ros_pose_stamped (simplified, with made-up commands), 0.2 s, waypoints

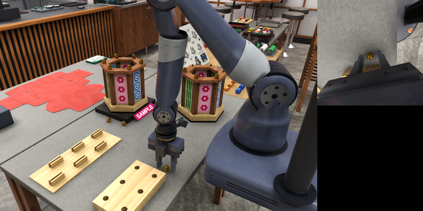R 312 107 20, -1 -1 -100, -100 -8 1, 42. Base. Camera -20 666 628, 47 -73 -49, -84 -54 -1
pose: {position: {x: 0.3124, y: 0.1067, z: 0.0199}, orientation: {x: 0.736, y: -0.677, z: -0.002, w: 0.008}}
gripper: {position: 0.0422}
base: {forward: 0.0000, left: 0.0000, turn_left: 0.000}

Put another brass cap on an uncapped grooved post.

pose: {position: {x: 0.3123, y: 0.1066, z: 0.0164}, orientation: {x: 0.733, y: -0.680, z: -0.002, w: 0.009}}
